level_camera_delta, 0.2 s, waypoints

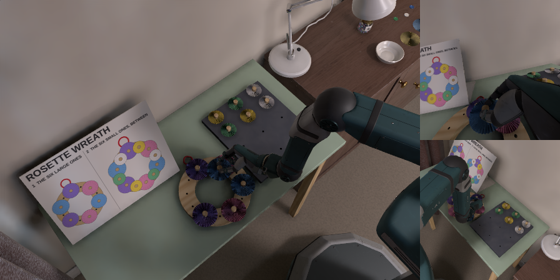R 31 1242 593, -77 60 -22, -27 0 96, 4, tips 16 33 124, 16 59 125, 7 45 63. Base. Camera 2132, 0 87 49, 100 1 0

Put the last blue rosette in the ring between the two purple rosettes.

R419509454500486500496t500510497i501489496m500499501 B500500500
